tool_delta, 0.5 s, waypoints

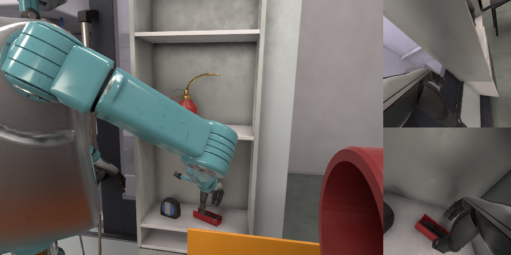R 66 458 855, -8 98 17, 61 -9 79, 59, tips 16 10 124, 21 83 126, 4 83 125. L -319 443 936, -8 99 -6, -83 -10 -55, 96, tips 15 12 123, 21 -106 124, 4 -106 125. Camera 514, 0 20 98, 100 -1 0

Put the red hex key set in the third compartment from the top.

R474444457500500500502t500498500i500501500m500501500 L500500500
